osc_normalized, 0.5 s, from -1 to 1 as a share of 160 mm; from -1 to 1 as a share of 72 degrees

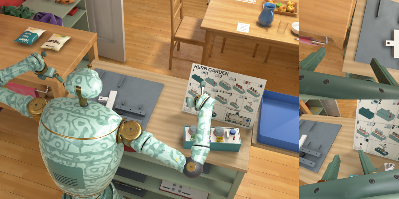R 421 -461 259, 68 36 -64, 47 -88 0, 45. L 362 332 227, 44 0 -90, 0 -100 1, 110. Base. Camera -710 -568 1391, 67 20 -72, 30 -95 2

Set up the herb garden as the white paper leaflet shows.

[0.079, 0.697, -0.245, -0.087, 0.118, 0.200, 0.18, 0.000, 0.000, 0.000, 0.000, 0.000, 0.000, -1.00, 0.000, 0.000, 0.000]
